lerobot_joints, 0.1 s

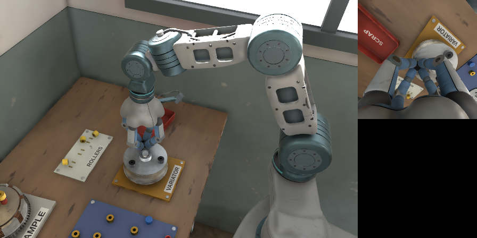R joints 68 -84 20 98 0 62 -78, 503 -48 87, 0 0 -100, -7 100 0, 12, tips 0 -15 156, 15 0 157, 0 16 156, -16 0 156. Torso joints 486. Camera 130 449 764, 34 -64 -69, -86 -52 5
{"j1.pos": 68.2, "j2.pos": -83.6, "j3.pos": 20.4, "j4.pos": 97.5, "j5.pos": -0.4, "j6.pos": 62.0, "j7.pos": -78.1, "grip.pos": 8, "thumb_x.pos": 0.0, "thumb_y.pos": -15.4, "thumb_z.pos": 156.1, "index_x.pos": 15.3, "index_y.pos": 0.0, "index_z.pos": 156.7, "middle_x.pos": 0.0, "middle_y.pos": 15.7, "middle_z.pos": 156.5, "ring_x.pos": -15.7, "ring_y.pos": 0.0, "ring_z.pos": 156.4, "t1.pos": 485.9}

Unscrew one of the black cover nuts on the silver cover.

{"j1.pos": 69.8, "j2.pos": -85.4, "j3.pos": 21.3, "j4.pos": 95.9, "j5.pos": 0.1, "j6.pos": 62.8, "j7.pos": -107.2, "grip.pos": 0, "thumb_x.pos": 0.0, "thumb_y.pos": -2.9, "thumb_z.pos": 149.7, "index_x.pos": -6.3, "index_y.pos": 0.0, "index_z.pos": 144.0, "middle_x.pos": 0.0, "middle_y.pos": -4.8, "middle_z.pos": 144.6, "ring_x.pos": 4.7, "ring_y.pos": 0.0, "ring_z.pos": 144.0, "t1.pos": 485.2}
